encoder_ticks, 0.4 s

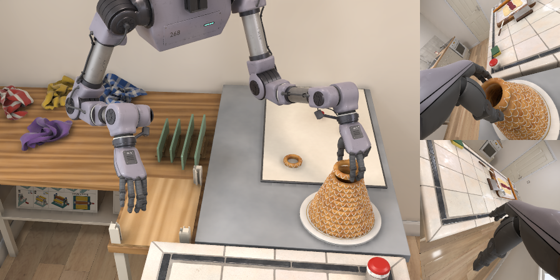R joints -20 22 135 -1 -79 9, 360 -379 252, 0 -29 -96, 100 0 0, 96, tips 15 -12 123, 26 105 124, 5 106 125, -16 106 122, -40 102 103. L joints 17 0 97 10 -78 -15, 565 243 211, 0 0 -100, -96 27 0, 80, tips 15 -2 125, 25 -96 125, 5 -97 125, -12 -43 55, -28 -40 51. Torso joints 717. Base. Camera 1445 -759 1253, -70 41 -59, 53 85 -3
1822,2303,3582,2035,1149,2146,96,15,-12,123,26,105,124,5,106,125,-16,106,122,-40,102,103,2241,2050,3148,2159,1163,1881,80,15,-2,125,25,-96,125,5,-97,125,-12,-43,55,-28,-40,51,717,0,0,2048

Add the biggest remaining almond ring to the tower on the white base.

1822,2303,3582,2035,1149,2146,96,15,-12,123,26,105,124,5,106,125,-16,106,122,-40,102,103,2228,2046,3130,2152,1197,1873,65,15,-11,125,25,-91,125,5,-93,125,-12,-43,55,-28,-41,51,717,0,0,2048
